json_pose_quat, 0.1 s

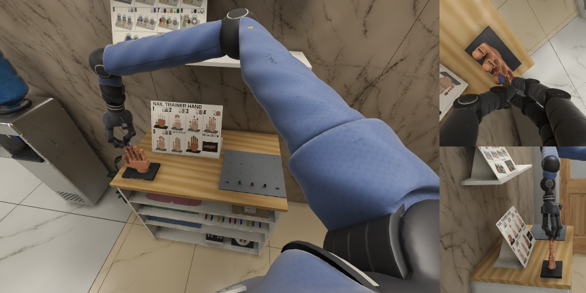R 855 112 214, 6 23 -97, -22 95 21, 0, tips 0 -8 176, 15 7 178, -15 5 178. Head -26 43. Camera 133 -39 745, 65 -31 -69, -43 -90 0
{"arm": {"position": [0.855, 0.112, 0.214], "rotation": [0.043, -0.104, 0.987, 0.112], "gripper": 0.000, "thumb": [0.000, -0.008, 0.176], "index": [0.015, 0.007, 0.178], "middle": [-0.015, 0.005, 0.178]}, "head": [-0.450, 0.756]}

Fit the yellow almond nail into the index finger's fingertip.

{"arm": {"position": [0.855, 0.111, 0.213], "thumb": [0.000, -0.011, 0.176], "index": [0.015, 0.010, 0.177], "middle": [-0.015, 0.009, 0.177]}, "head": [-0.448, 0.756]}
